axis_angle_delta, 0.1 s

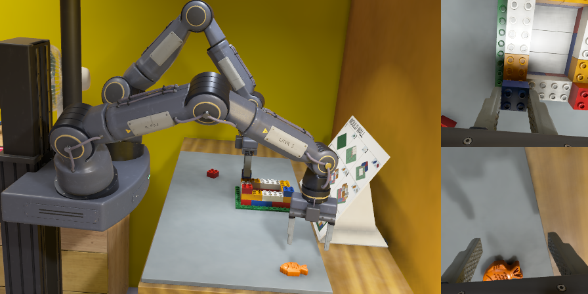R 641 -173 60, 0 0 -100, 99 -12 0, 81. L 469 205 91, 0 0 -100, 6 -100 0, 31. Base. Camera 475 -1299 666, -6 95 -32, 99 9 7

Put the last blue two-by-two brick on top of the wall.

right position: 0.0 0.0 0.0
left position: 0.0 0.0 -0.2; gripper: 1.8
